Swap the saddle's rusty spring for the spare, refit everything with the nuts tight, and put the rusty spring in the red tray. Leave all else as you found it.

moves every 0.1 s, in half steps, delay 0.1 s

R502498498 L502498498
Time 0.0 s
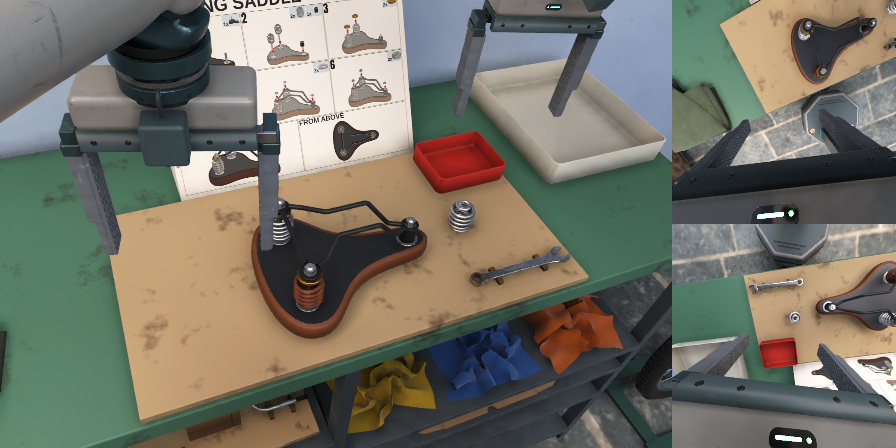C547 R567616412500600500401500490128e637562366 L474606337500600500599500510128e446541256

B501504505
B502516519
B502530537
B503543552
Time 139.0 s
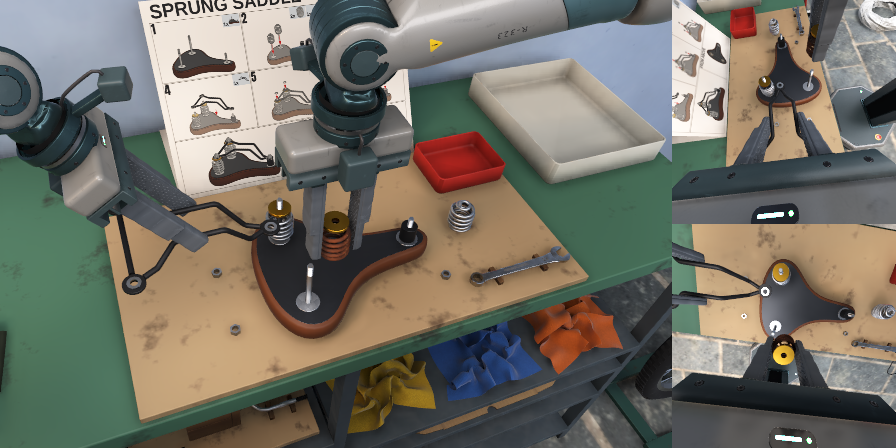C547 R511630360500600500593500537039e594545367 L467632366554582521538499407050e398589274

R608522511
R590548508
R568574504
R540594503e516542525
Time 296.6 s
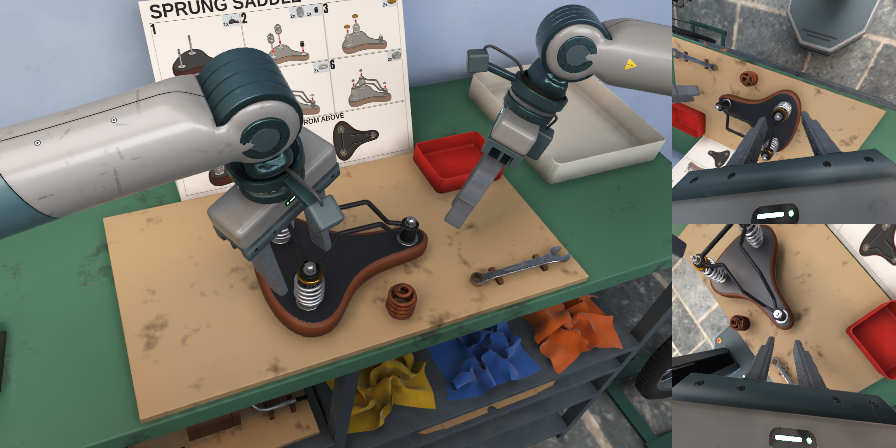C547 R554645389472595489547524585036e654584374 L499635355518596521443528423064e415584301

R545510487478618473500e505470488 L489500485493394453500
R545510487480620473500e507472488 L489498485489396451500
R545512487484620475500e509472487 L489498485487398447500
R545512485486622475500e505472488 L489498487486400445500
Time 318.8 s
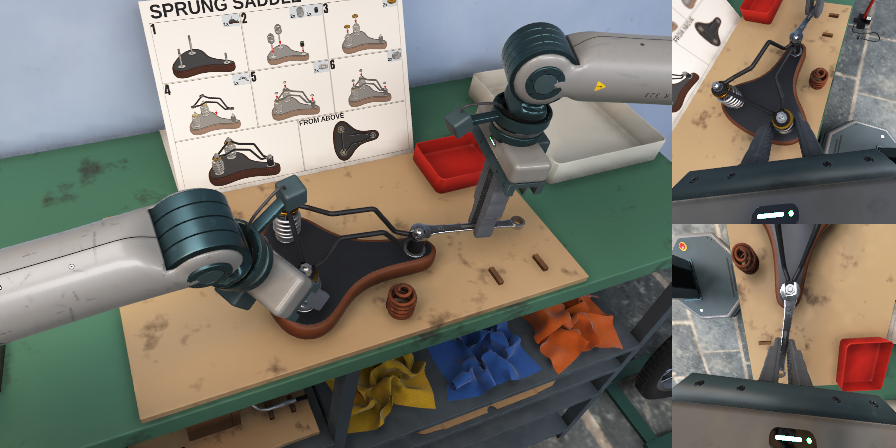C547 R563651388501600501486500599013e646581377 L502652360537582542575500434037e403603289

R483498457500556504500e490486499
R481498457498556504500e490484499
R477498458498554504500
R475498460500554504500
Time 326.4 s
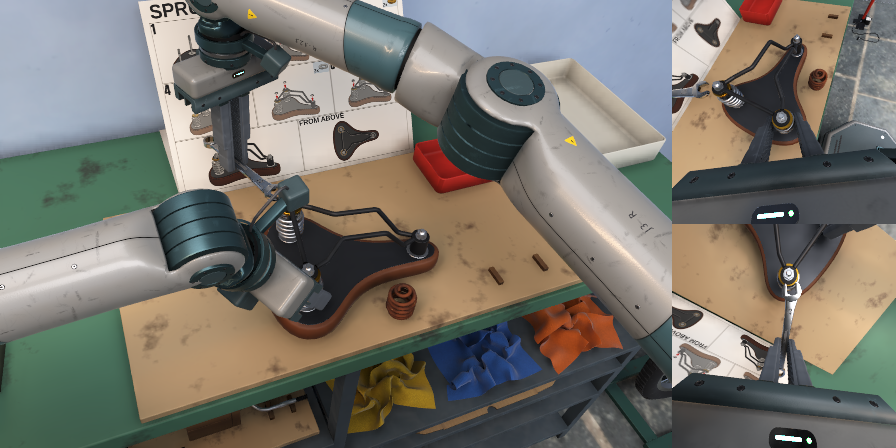C547 R473642407500600500427500431012e548587368 L503652360538582543575500434037e404602290

R508498499
hold
hold
R508498495
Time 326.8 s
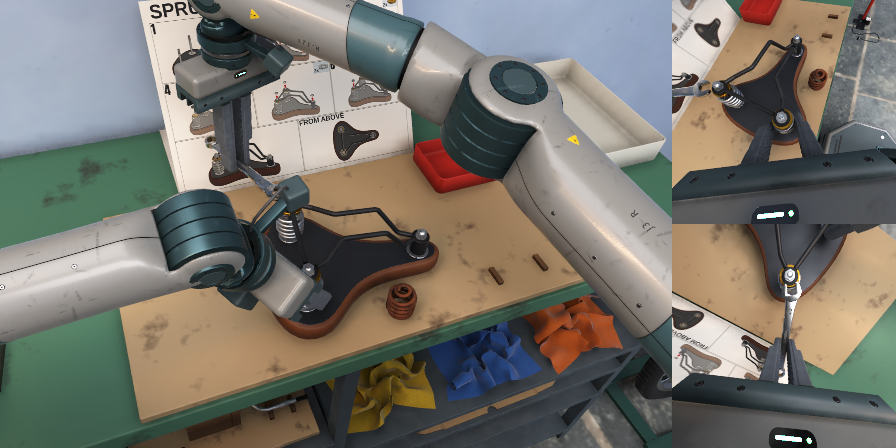C547 R474642407500600500427500431012e549587368 L503652360538582543575500434037e404602290

R512500493
R514500493
R512500493
R510498495
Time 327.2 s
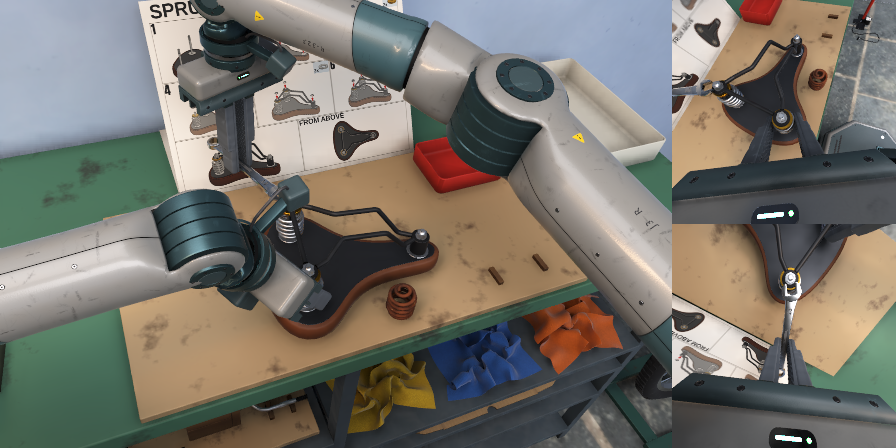C547 R475642406500600501427501432012e551587370 L503652360538582543575500434037e404602290

hold
R508496501
R508498503500502500500
R512498503500504500500
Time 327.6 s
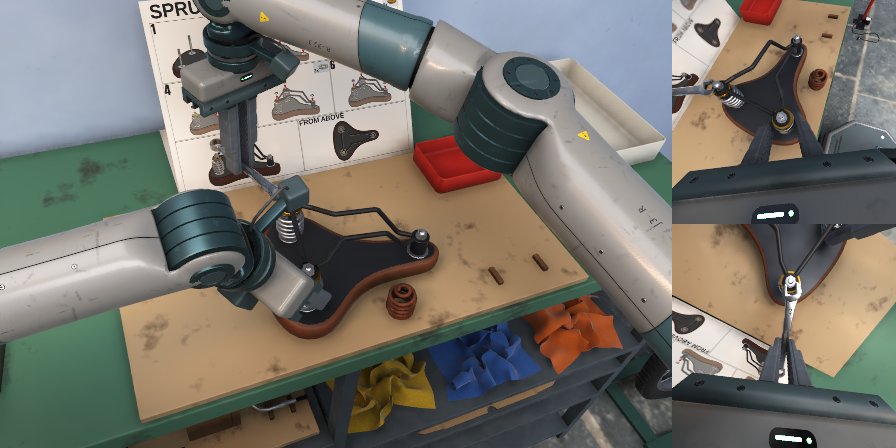C547 R476642406500600500427500432012e553587371 L503652360538582543575500434037e404602290

R514498503500508500500
R518498503500510500500
R520498501500512500500
R524498500500512500500
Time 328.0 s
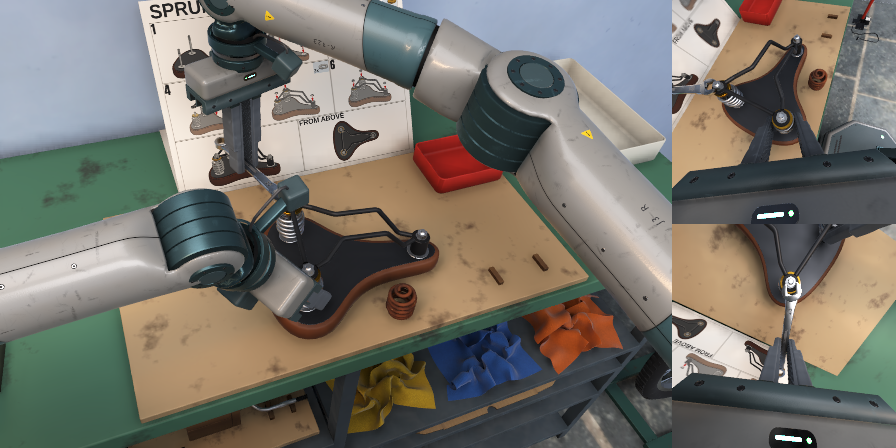C547 R477643407500600500423500436012e554587372 L503652360538582542574500433037e404602290

R526498496500512500500
R526498494500510500500
R522498493500510500500
R514496497
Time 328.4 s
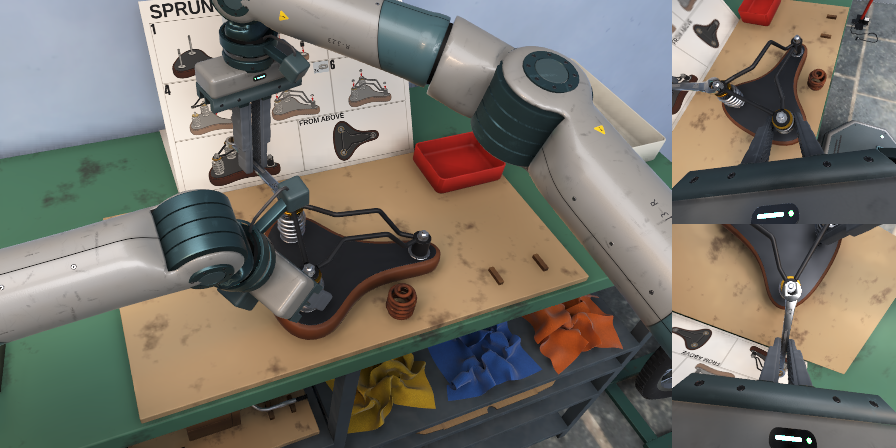C547 R481643407500600500419500442012e559587374 L503652360538582542574500433037e404603290

hold
hold
hold
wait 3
R512498501498508498500
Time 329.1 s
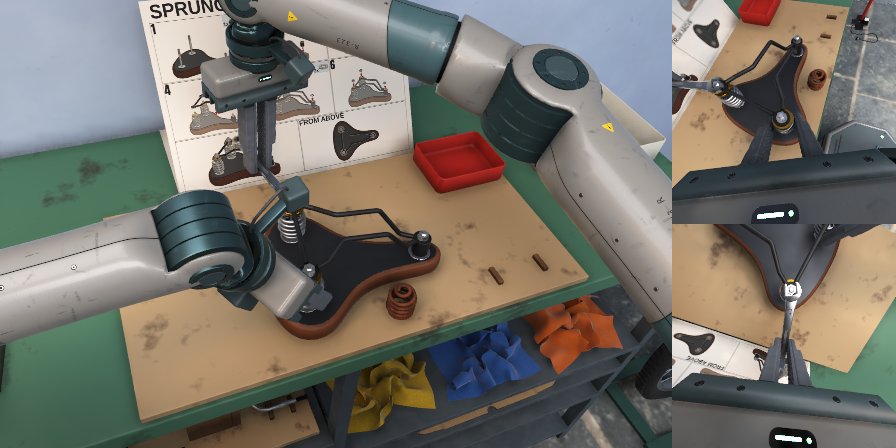C547 R482642407499600500417500444012e561587375 L503652359538582542574500433037e404603289

R520498505498520498500
R527498510498532498500
R533498512500540500500
R537496512500548500500
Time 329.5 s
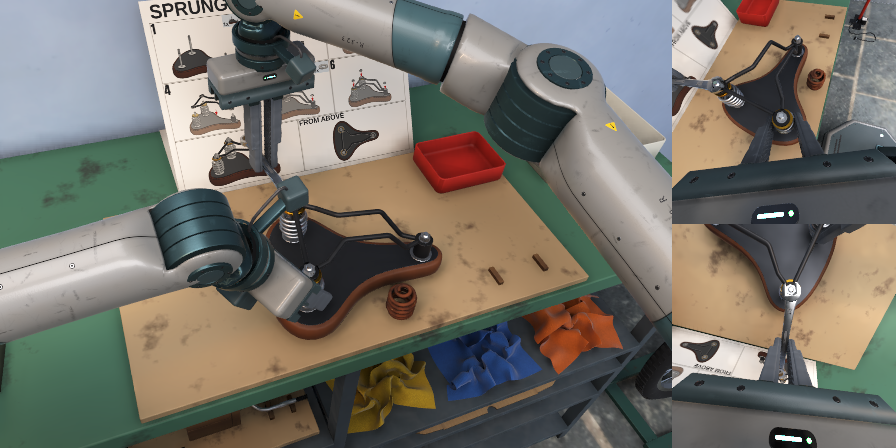C547 R484643408500600500411500453012e562587376 L503652359539582542573500432037e404603289

R541496513500552500500
R542496507500554498500
R544496503500554498500
R542498497500554498500
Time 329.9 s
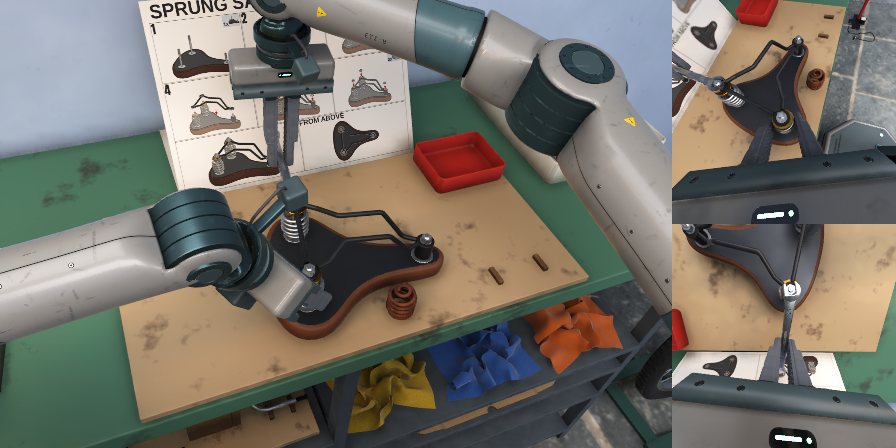C547 R490643410500600500402500479012e569587378 L503652359540582542573500431037e404603289

R543498493498556500500
R543498487498556500500
R541498483498556500500
R539498478498556500500
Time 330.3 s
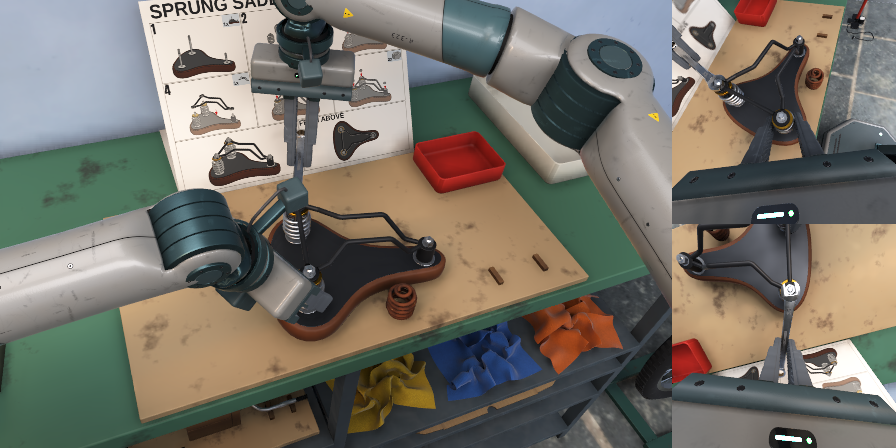C547 R498642411500600501400499507013e577586381 L503652359540582541572500431037e403603289

R538498474496556500500
R536498470496556500500
R534498468496556500500
R532498466496554500500e532490504
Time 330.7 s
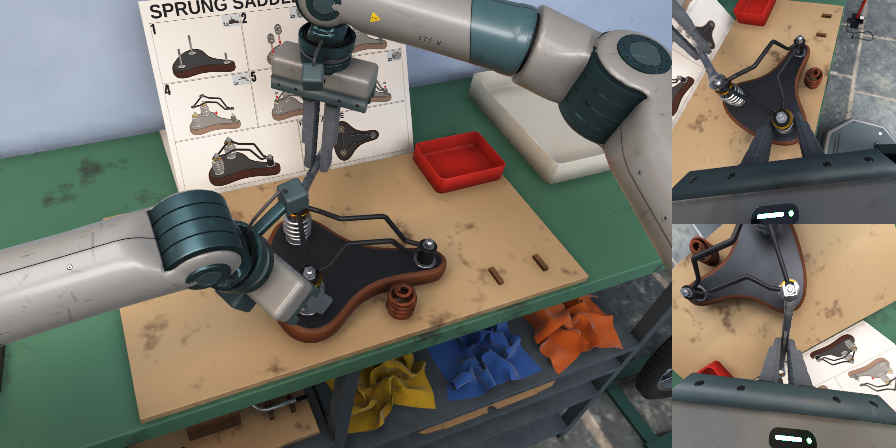C547 R505642409500600502408499538013e587585383 L503652358540582541572500431037e403603289

R528498464496554500500
R527498460494554500500
R525498458494556500500
R523498455494556502500
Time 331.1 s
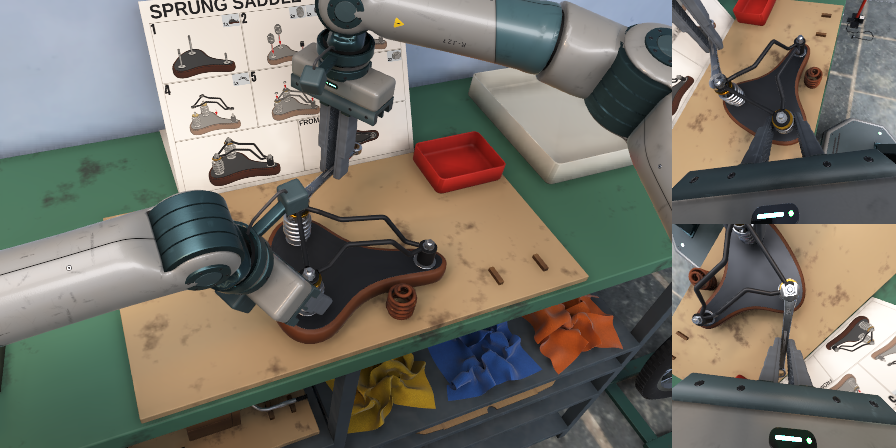C547 R510642406500600503420499560013e591583384 L503652358540582541572500431037e403603288

R521500453494556502500
R517500451494556502500
R515500449492556501500
R509500452492550501500
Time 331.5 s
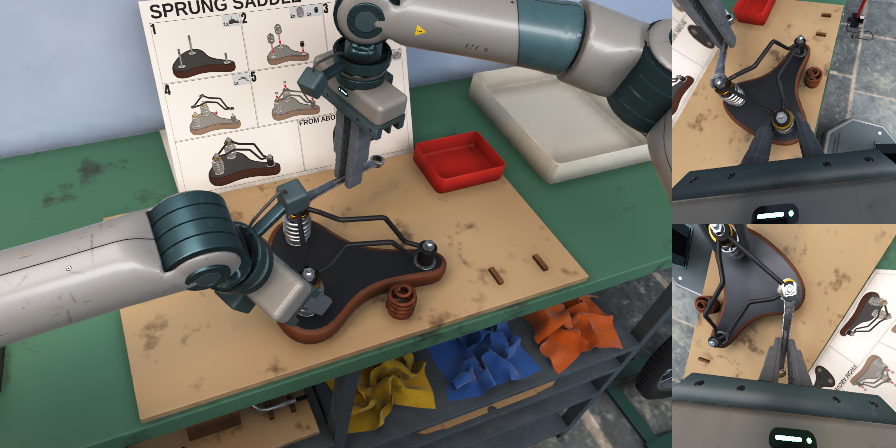C547 R515642402501600504440498580013e597582384 L503652358540582541572500431037e403603288

R505500456492542503500
R498502464492530503500
hold
hold
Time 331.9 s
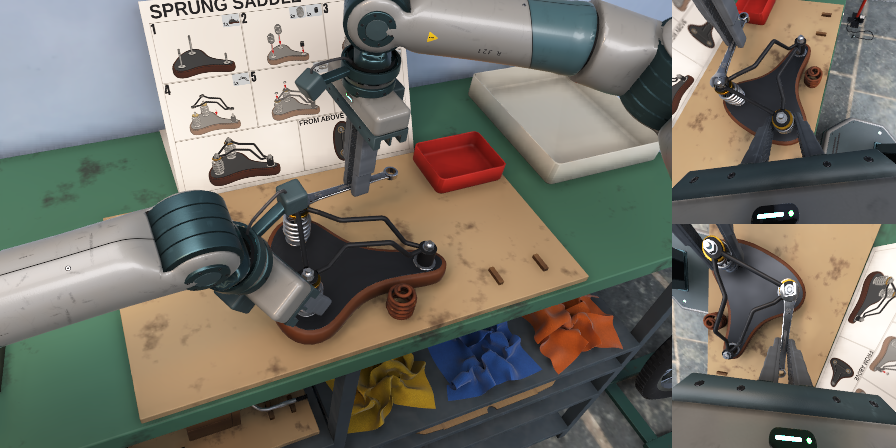C547 R517642398502600504455497589013e600581384 L503652358539582541572500431037e403603288

hold
hold
R487502489492500503500
R484502501492490503500
R483502511492482503500
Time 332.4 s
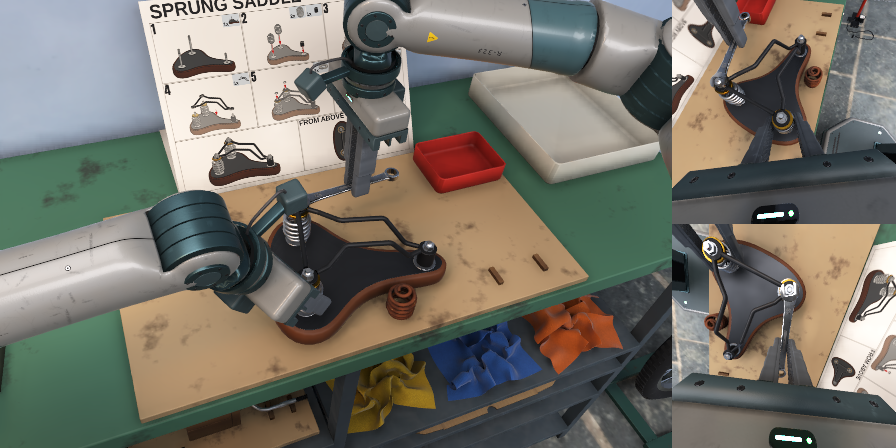C547 R517642398502600503455498590013e600581384 L503652358539582541572500431037e403603288

R485502517494480504500
R491502513496484504500
R497500508
R507498510
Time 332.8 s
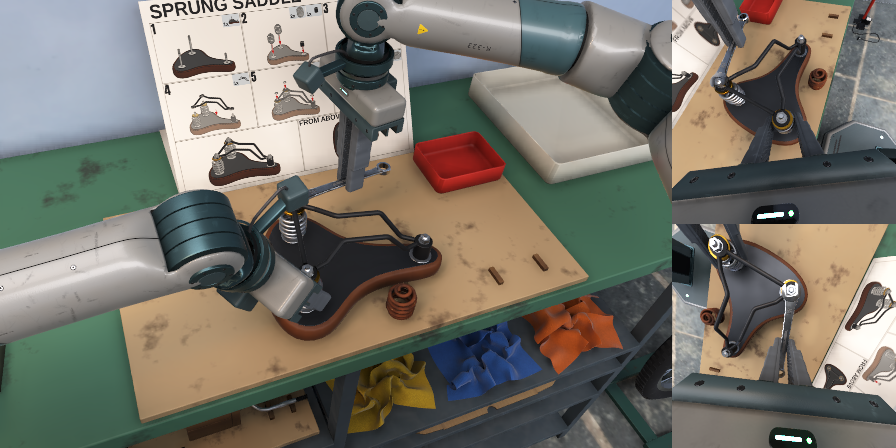C547 R515642401500600500447501585012e598583384 L503652359537582542575500434037e404602289

R515498517
R521498521
R521498519
R515498513
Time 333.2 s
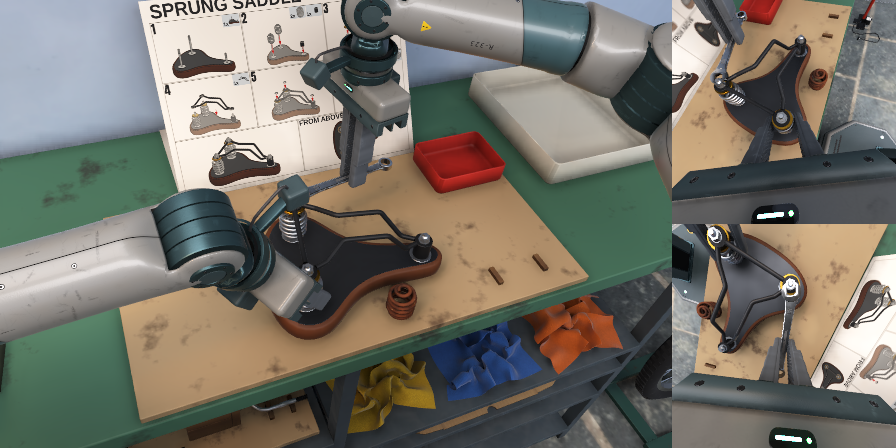C547 R517642404500600500445500584012e600583384 L503652360538582542575500434037e404602290

hold
hold
hold
hold
hold
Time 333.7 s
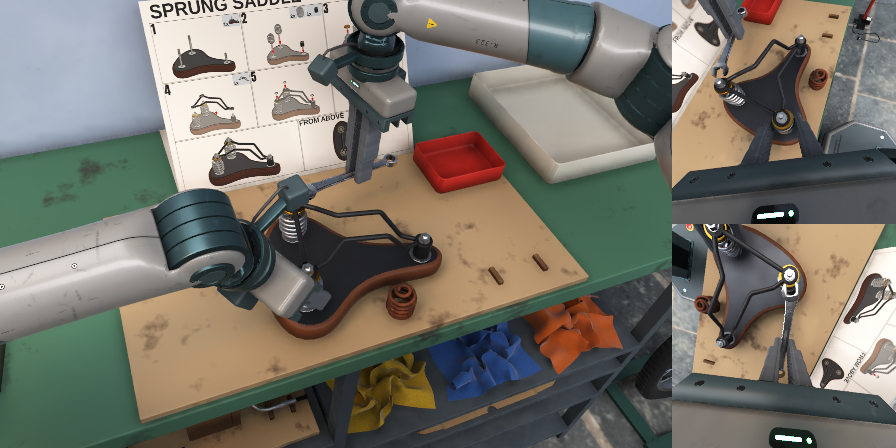C547 R518642405500600500445500584012e601583385 L503652360538582542575500434037e404602290

hold
hold
hold
R500498498
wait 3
L504498498502500498527
hold
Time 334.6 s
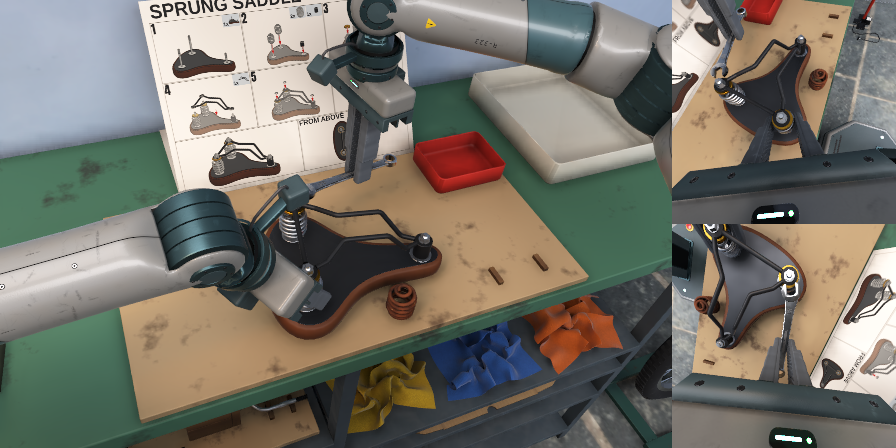C547 R518642405500600500445500584012e600583384 L503652360538582542575500434037e404602290

hold
hold
hold
hold
hold
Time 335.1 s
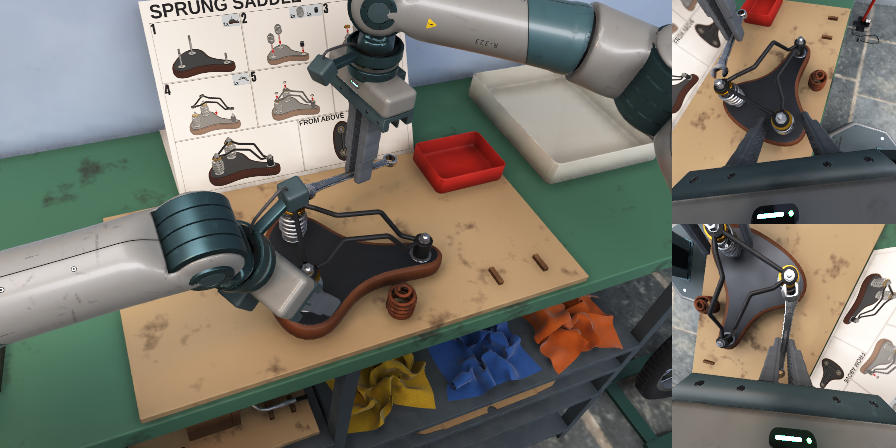C547 R518643405500600500445500584012e600583384 L503652360538582543575500434064e404603289

hold
R500494498 L500496498
R500476498 L493478488
R503456490500504500500 L481454477
R507448456500524500500 L466424462500502502500
R509456418500546500500e517462491 L455406455498506502500e476446438
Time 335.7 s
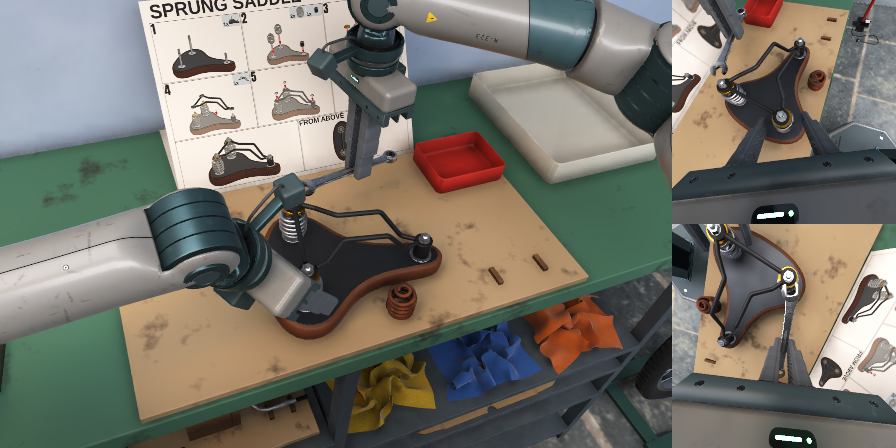C547 R518640405500600500446500584012e600582384 L502649358538582543575500434064e403601287

R513472389500564500500e523460489 L445416480495526508500
R516486375500572500500 L441442516493546514500
R516496371498576500500 L441468548491562513500
R516500371498576500500 L446486565491568513500
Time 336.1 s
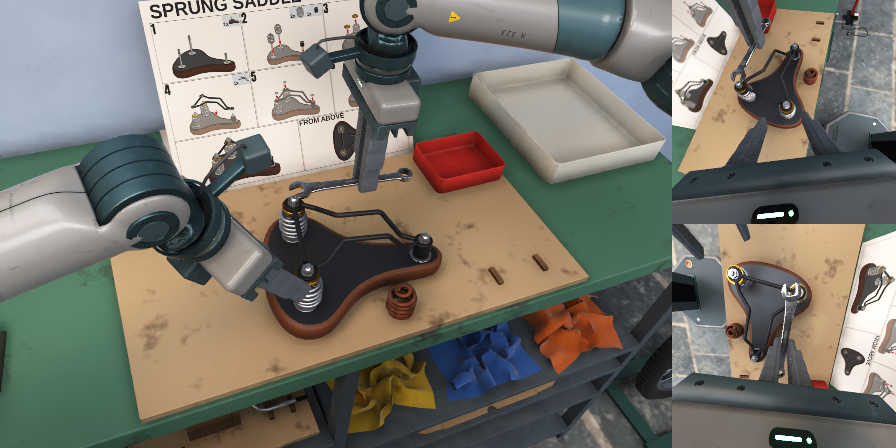C547 R520634389500600501475499597012e604575382 L493636355540584537566502425064e399594279

R516500369496576500500 L453494569493570510500
R517498365498576500500 L463496570496570506500
R517496365498578500500e491450479 L479500573496570502500
R517498367498576500500e489446477 L493504578496572498500
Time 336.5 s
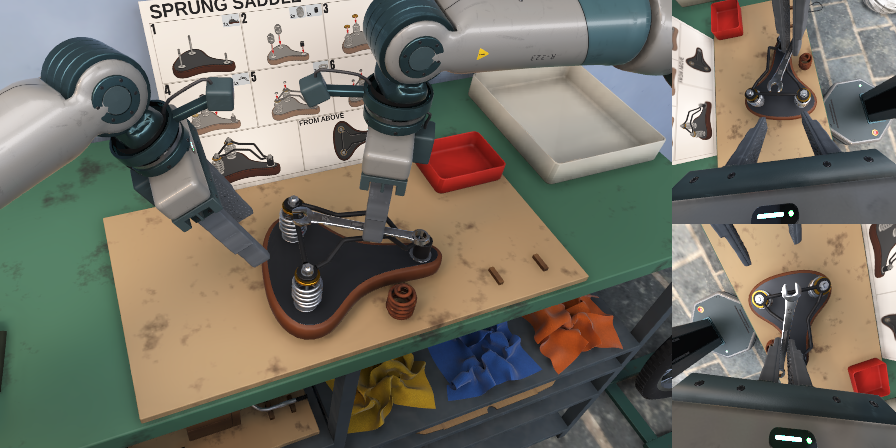C547 R522634367500600501520499598012e605568380 L484634366546588515530500405064e405596290

R516502381498570500500 L509508581498572496500
R515508397498560500500 L519514583499570492500
R510520431498540500500 L525516580501564488500
R507532460498522502500 L527518574501560486500
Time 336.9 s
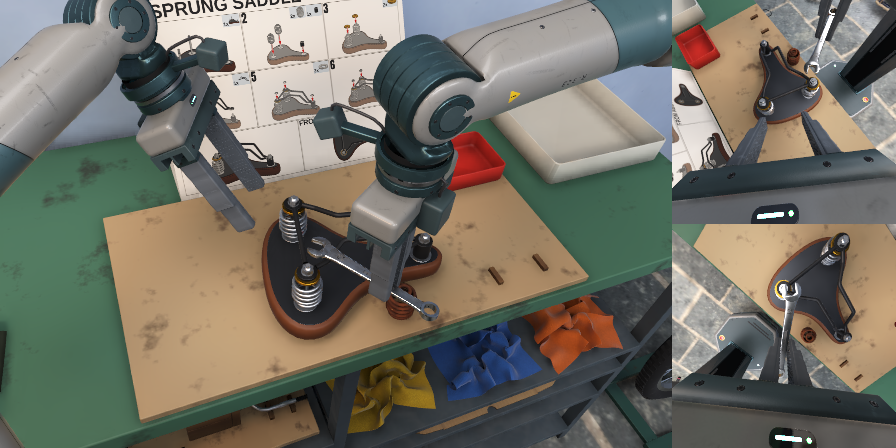C547 R524635346501600501559499581012e603559376 L483635380550586492488498401064e419599309

R503538482 L533532550501546488500
R502536494 L543550521500528494500e565524550
R500524496 L546564495502512498500e519534517
L545568483
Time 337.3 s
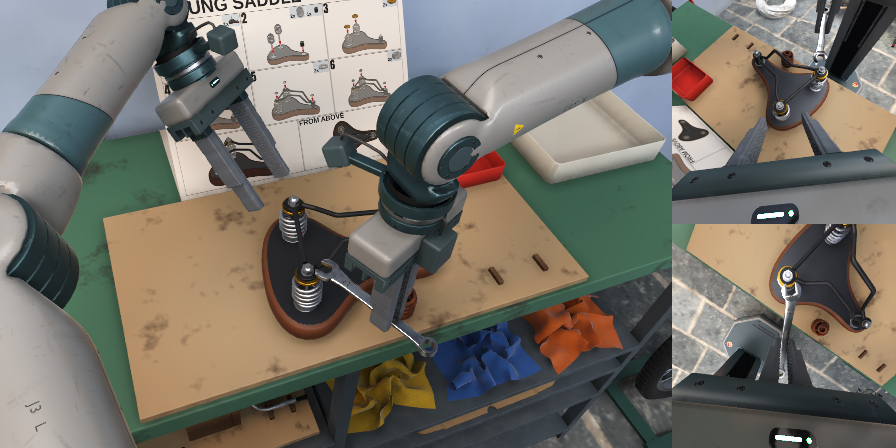C547 R525641342500600500566500575012e601560376 L489640390553581476459499409064e437602324

R498502496 L535558480
L529544484
L519526491500500500500
L512512495
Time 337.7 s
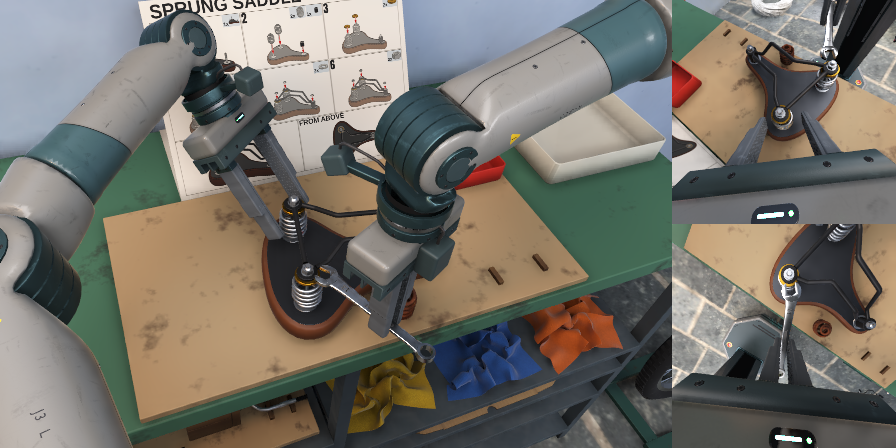C547 R524642341500600500566500575012e600561376 L495651388552582476458500409064e435608323

hold
hold
L500498498
hold
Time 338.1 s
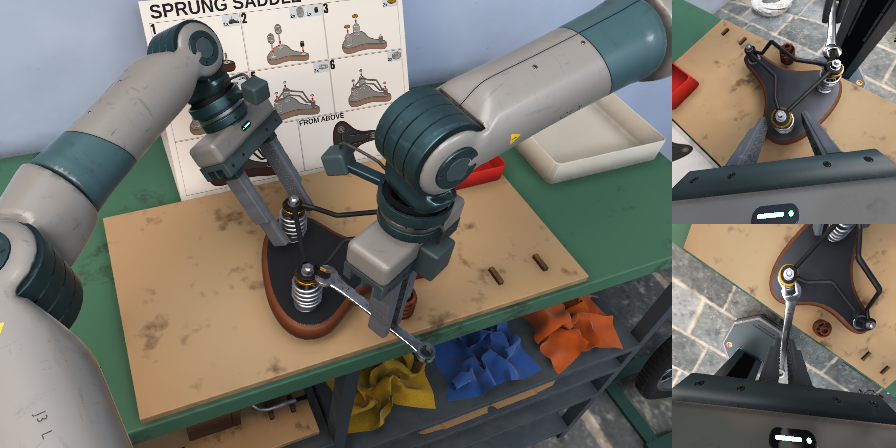C547 R524642341500600500566500575012e600561376 L497652387552582475458500409064e435609323

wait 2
L502498496500500500460
L502498496500500500460
L500498498500500500460
L500498498500500500490
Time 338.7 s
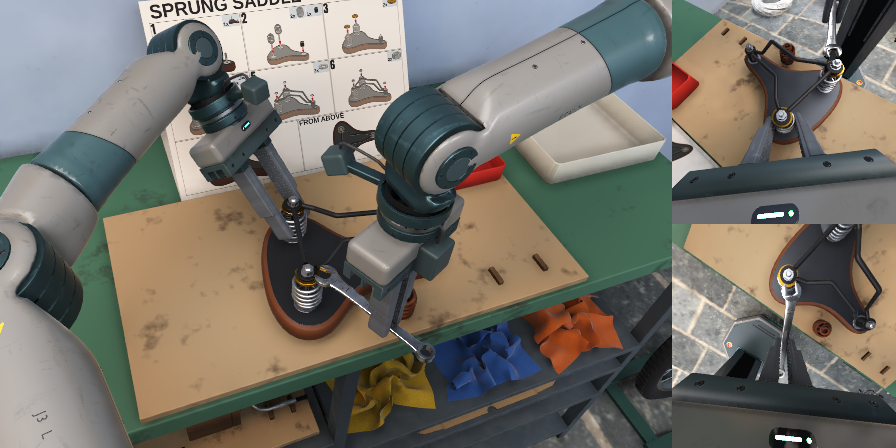C547 R524642341500600500566500575012e600561376 L497652387552582476458500409037e435610323

L500498498500500500490
L500498498500500500490
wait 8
R494498500
R490498499
R488498501
R490498501
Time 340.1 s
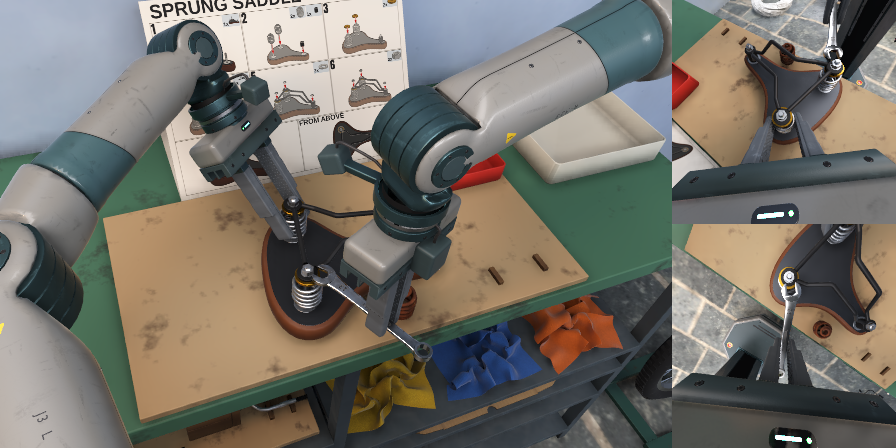C547 R523642342500600500566500575012e600561376 L497652387552582476458500409037e435610323

hold
R496498498
R498498496500502500500
R496498494
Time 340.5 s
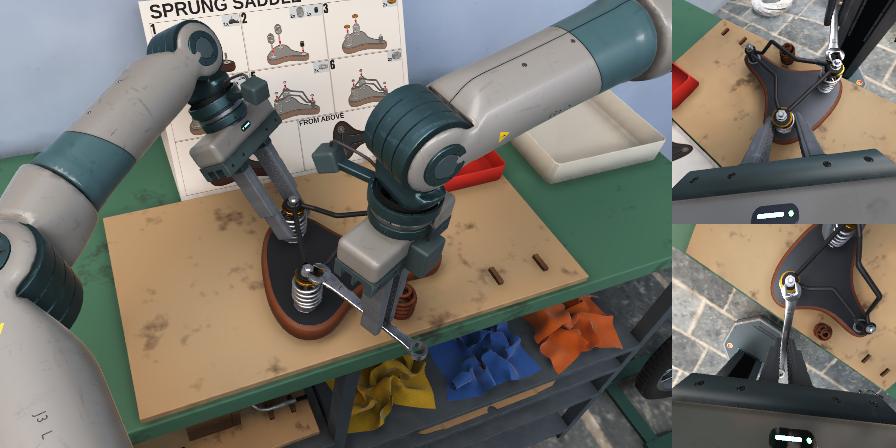C547 R522642342500600500566500575012e598561376 L497652387552582476458500409037e435610323

R494498494500506500500
R490498493500510500500
R486498493500512500500
R484498493500514500500
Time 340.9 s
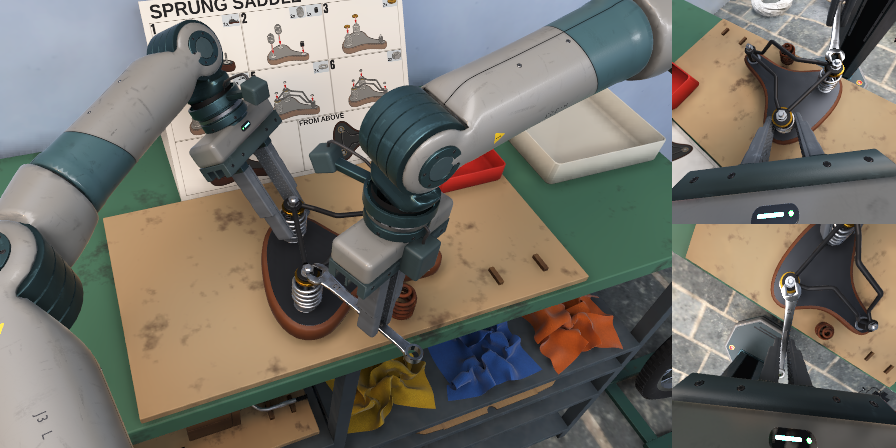C547 R521642341500600500570500572012e597560376 L497652387552582476458500409037e435610323

R482498495500514500500
R480498497502514502500
R480498501502512502500
R484498499500510500500
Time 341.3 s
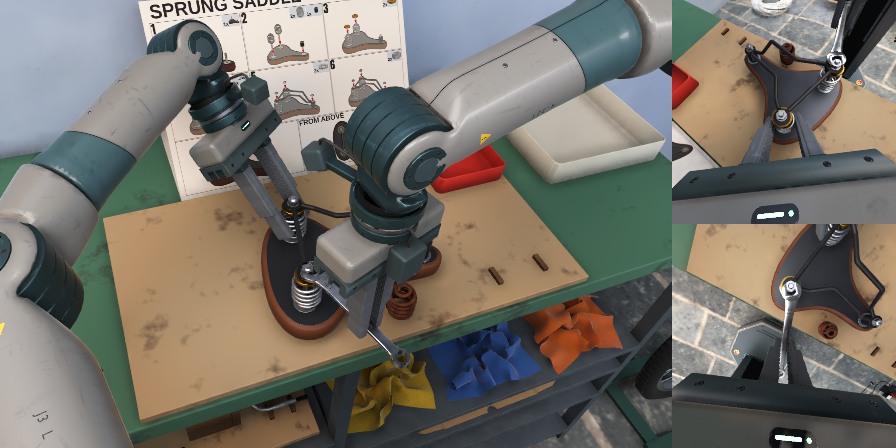C547 R518642341500600500576500565012e594559375 L497652387552582475457500410037e435610323

R490498499500506500500
hold
hold
R498498500
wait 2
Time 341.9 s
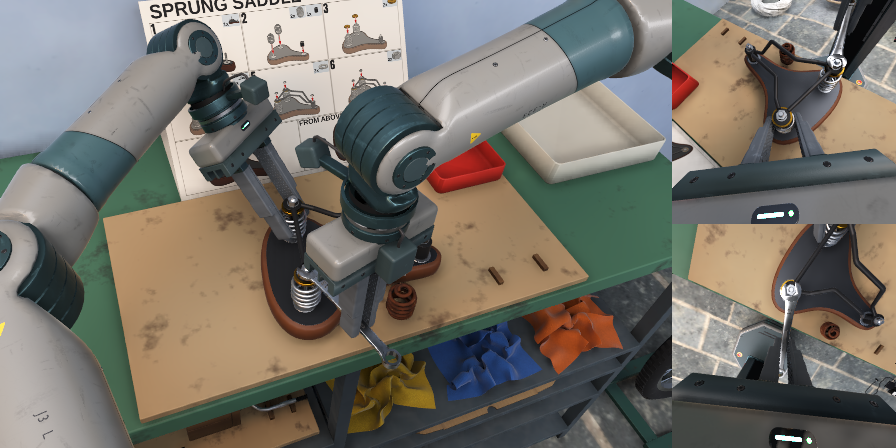C547 R516642341501600500578500563012e592559375 L496652387552582475457500410037e436610323

hold
R492498495500508502500
R487498489500520502500
R477498484500532500500e475484486
R471498482500542500500
R467498480500550500500
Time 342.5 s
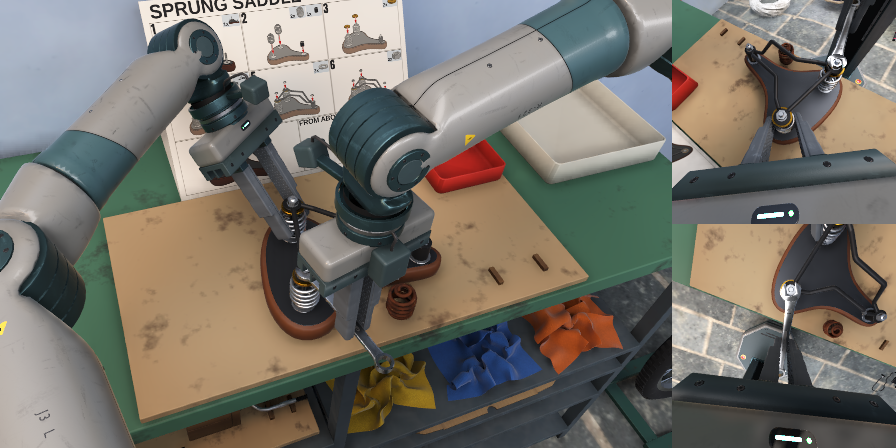C547 R514642339500600500583500556012e590558374 L496652387552582474456500410037e436609324

R467498482500554500500
R465498486500554500500
R465498488500554500500
R462498494500554500500
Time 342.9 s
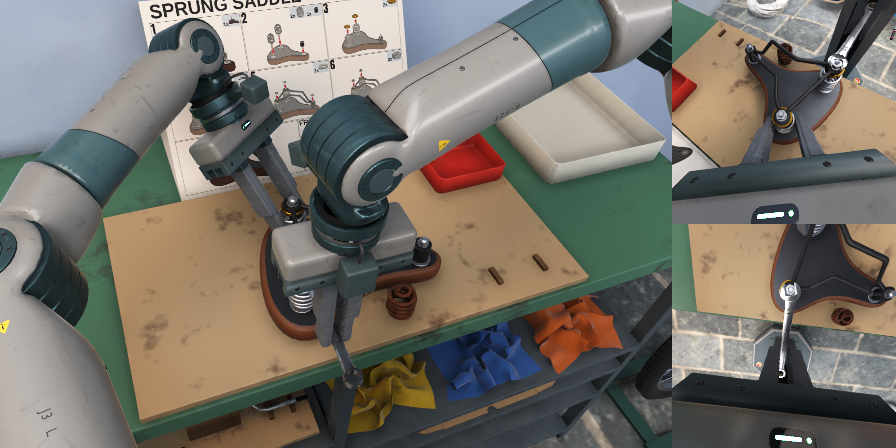C547 R509642336500600500594500533012e584554370 L496652387551582474455500411037e436609324

R462498500502556500500
R462498504502556500500
R461498510502558502500
R463498516502558502500
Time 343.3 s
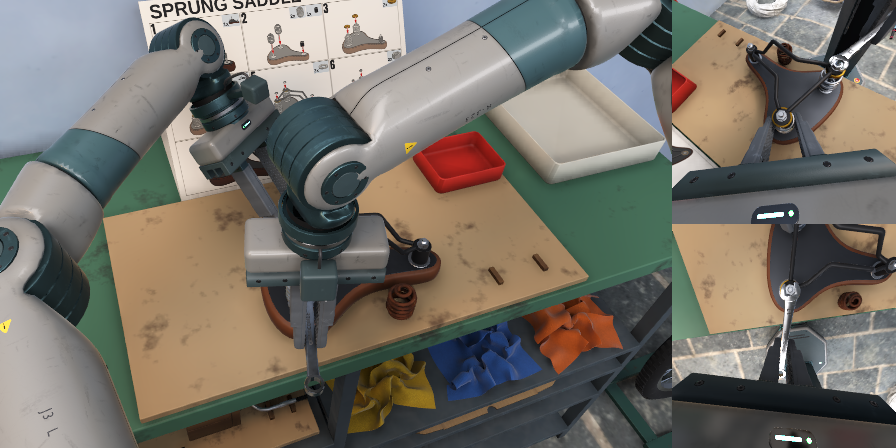C547 R502642335501600499600499506013e577552367 L496652387551582474454500411037e437609324

R465498520502558502500
R466498526502558500500
R466498528502560500500
R468498532504560500500
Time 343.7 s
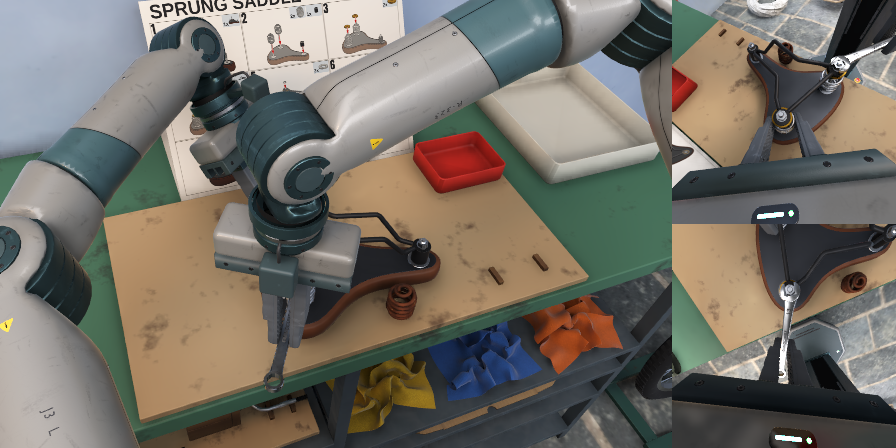C547 R495642336500600498598500479013e572550364 L496652388551582474455500411037e437609325

R470498534504560500500
R473498538504558500500
R475498540504558500500 L501498490500494500500
R477498543506558500500
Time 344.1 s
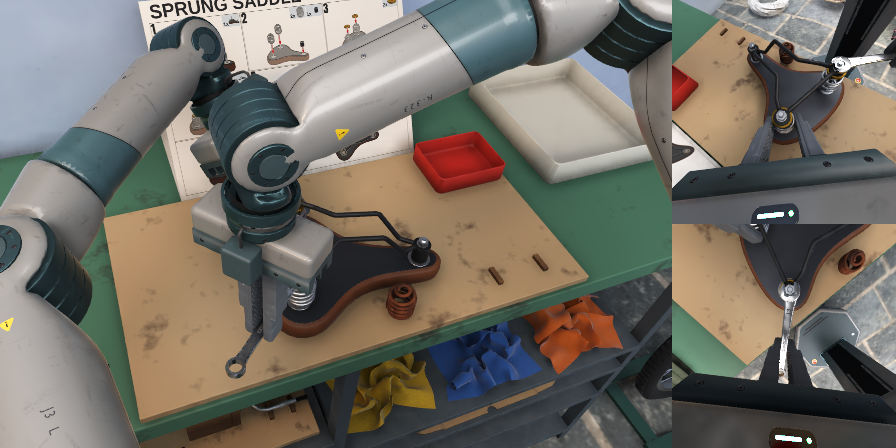C547 R489642338500600497587499451013e568549361 L497652388551582474455500410037e437609325

R479498545506558498500
R481500547506558498500
R483498547506558498500
R489498547506552498500 L499498488
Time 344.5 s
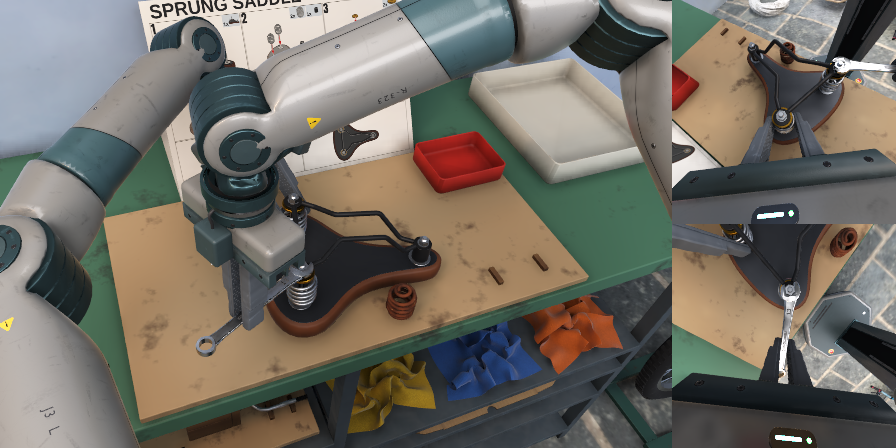C547 R484642342500600497570498429013e564549359 L497652388552582475456500410037e437609325

R495498544506544498500
R502498534506532498500
R506498528
hold
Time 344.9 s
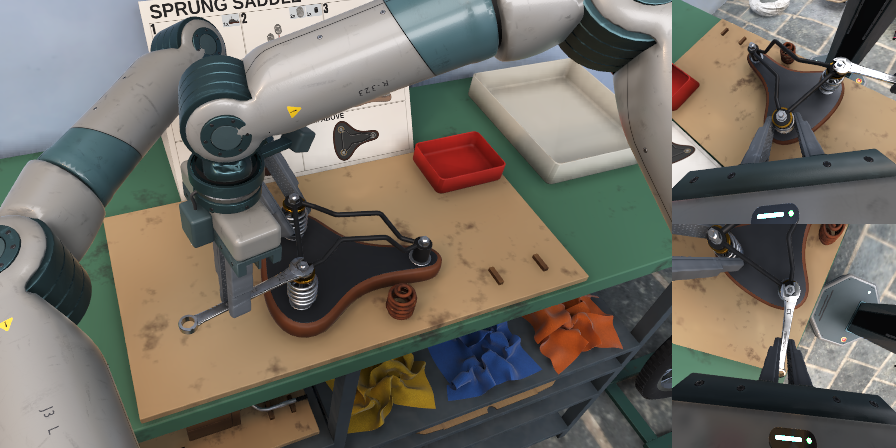C547 R481642346499600497553498415013e562548357 L497652388552582475456500410037e437609325

hold
hold
R511498511506502498500
R512498503508496499500
R510498493506490498500
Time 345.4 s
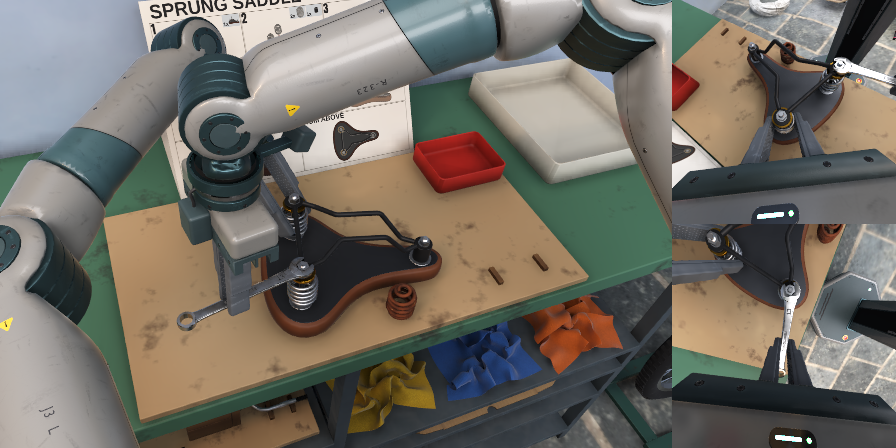C547 R481642346499600497552498415012e562548357 L497652388552582475456500410037e437609324

R509498487506486498500
R507496488
R503496490
R495496486
